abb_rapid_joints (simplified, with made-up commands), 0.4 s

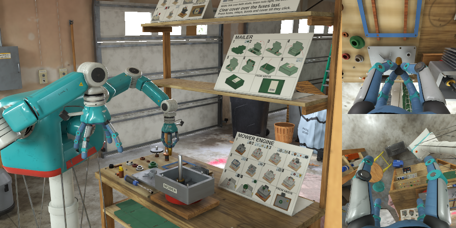R joints 74 75 -39 111 107 -113 -33, 388 -325 444, 1 1 -100, 0 100 1, 126, tips 0 -73 123, 72 0 123, 0 72 123, -72 0 123. L joints 51 102 -75 115 -86 62 39, 328 501 195, 0 -1 -100, 97 24 0, 13, tips 0 14 122, 14 0 122, 0 -13 122, -13 0 122. Torso joints 636. Base. Camera 906 -1187 751, -31 93 -21, 95 32 -2
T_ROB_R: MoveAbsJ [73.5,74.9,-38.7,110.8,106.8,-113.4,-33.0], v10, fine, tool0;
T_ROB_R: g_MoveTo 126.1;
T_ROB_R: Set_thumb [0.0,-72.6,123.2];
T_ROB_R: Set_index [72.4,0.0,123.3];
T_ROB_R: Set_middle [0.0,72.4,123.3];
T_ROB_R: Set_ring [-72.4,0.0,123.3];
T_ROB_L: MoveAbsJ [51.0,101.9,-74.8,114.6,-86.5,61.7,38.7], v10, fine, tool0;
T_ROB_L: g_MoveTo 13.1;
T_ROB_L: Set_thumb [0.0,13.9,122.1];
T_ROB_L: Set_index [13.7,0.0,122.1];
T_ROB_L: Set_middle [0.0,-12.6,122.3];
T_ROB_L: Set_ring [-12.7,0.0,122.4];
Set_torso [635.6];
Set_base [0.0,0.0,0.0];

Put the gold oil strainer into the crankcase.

T_ROB_R: MoveAbsJ [73.4,74.9,-38.7,110.9,106.8,-113.3,-33.1], v10, fine, tool0;
T_ROB_R: Set_index [72.3,0.0,123.3];
T_ROB_R: Set_ring [-72.3,0.0,123.3];
T_ROB_L: MoveAbsJ [60.5,85.3,-70.1,108.1,-88.6,74.9,50.2], v300, fine, tool0;
T_ROB_L: g_MoveTo 0.0;
T_ROB_L: Set_thumb [0.0,3.0,116.2];
T_ROB_L: Set_index [-4.4,0.0,112.0];
T_ROB_L: Set_middle [0.0,4.7,112.1];
T_ROB_L: Set_ring [4.5,0.0,112.2];
